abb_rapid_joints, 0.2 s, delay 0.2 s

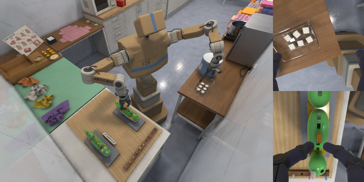R joints 126 63 -124 127 -78 13 41, 300 -375 999, -1 3 -100, -34 94 3, 15, tips 0 -16 146, 0 16 146. L joints 123 38 -126 88 -76 26 -135, 430 358 1042, 0 0 -100, 0 -100 0, 126, tips 0 75 146, 0 -74 147. Torso joints 543. Base. Camera 851 -525 1915, -56 26 -79, 49 87 -7
T_ROB_R: MoveAbsJ [126.3,62.8,-123.6,126.7,-78.2,12.7,40.6], vmax, fine, tool0;
T_ROB_R: g_MoveTo 14.6;
T_ROB_R: Set_thumb [0.0,-15.6,145.9];
T_ROB_R: Set_index [0.0,15.6,146.3];
T_ROB_L: MoveAbsJ [123.5,37.9,-126.5,88.3,-75.8,25.7,-134.6], vmax, fine, tool0;
T_ROB_L: g_MoveTo 126.1;
T_ROB_L: Set_thumb [0.0,74.6,146.0];
T_ROB_L: Set_index [0.0,-74.1,146.5];
Set_torso [542.8];
Set_base [0.0,0.0,0.0];

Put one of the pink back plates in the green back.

T_ROB_R: MoveAbsJ [126.6,51.7,-126.3,111.7,-71.9,16.6,36.3], vmax, fine, tool0;
T_ROB_R: Set_thumb [0.0,-15.3,145.9];
T_ROB_R: Set_index [0.0,15.9,146.3];
T_ROB_L: MoveAbsJ [123.4,37.8,-126.5,88.1,-75.8,25.7,-134.7], vmax, fine, tool0;
